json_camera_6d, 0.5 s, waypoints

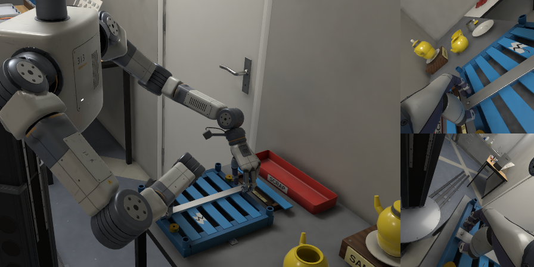R -109 228 1376, -4 89 46, -53 -41 74, 34, tips 15 22 124, 23 72 126, 6 71 126, -10 40 66, -22 39 59. L 133 170 1509, -4 89 46, -53 -41 74, 35, tips 15 -22 124, 24 -71 125, 6 -72 125, -10 -40 66, -22 -39 59. Base. Camera 1663, 5 -88 -47
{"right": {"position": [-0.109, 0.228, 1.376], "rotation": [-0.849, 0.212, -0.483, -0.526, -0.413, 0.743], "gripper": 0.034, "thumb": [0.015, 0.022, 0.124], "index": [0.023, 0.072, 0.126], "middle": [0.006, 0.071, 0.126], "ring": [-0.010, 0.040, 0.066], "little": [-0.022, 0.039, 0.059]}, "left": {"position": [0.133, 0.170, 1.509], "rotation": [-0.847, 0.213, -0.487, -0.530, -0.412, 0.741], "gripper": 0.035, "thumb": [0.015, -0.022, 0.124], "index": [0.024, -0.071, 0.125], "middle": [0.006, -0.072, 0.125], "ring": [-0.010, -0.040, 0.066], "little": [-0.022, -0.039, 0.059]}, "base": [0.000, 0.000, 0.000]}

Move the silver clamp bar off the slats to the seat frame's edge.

{"right": {"position": [-0.109, 0.237, 1.380], "rotation": [-0.850, 0.213, -0.482, -0.526, -0.414, 0.743], "gripper": 0.007, "thumb": [0.017, 0.043, 0.120], "index": [0.023, 0.058, 0.123], "middle": [0.006, 0.056, 0.122], "ring": [-0.010, 0.040, 0.064], "little": [-0.021, 0.039, 0.057]}, "left": {"position": [0.133, 0.179, 1.514], "rotation": [-0.846, 0.215, -0.488, -0.532, -0.412, 0.740], "gripper": 0.008, "thumb": [0.016, -0.041, 0.120], "index": [0.023, -0.060, 0.123], "middle": [0.006, -0.062, 0.123], "ring": [-0.010, -0.040, 0.063], "little": [-0.021, -0.039, 0.057]}, "base": [0.000, 0.000, 0.000]}
